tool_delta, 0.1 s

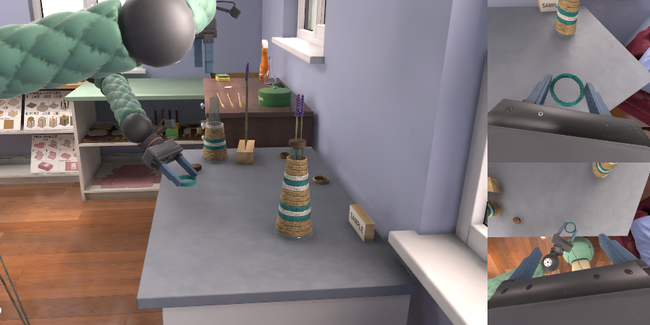R -105 161 1230, 0 100 0, 31 0 -95, 110. L -162 470 1215, 70 57 -42, -51 0 -86, 63. Base. Camera 574, 0 33 94, 100 0 0

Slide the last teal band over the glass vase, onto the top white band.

R500500500 L509450468509500494492
